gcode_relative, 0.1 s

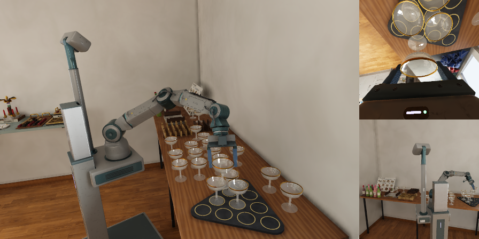R 315 -657 237, -27 -41 -87, 84 -54 -1, 90. Base. Camera -259 -1317 729, 48 82 -31, 85 -52 -6

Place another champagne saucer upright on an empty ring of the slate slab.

G91 G1 X-5.0 Y-6.0 Z-18.6 A0.2 B-0.6 C-0.4 S80.1
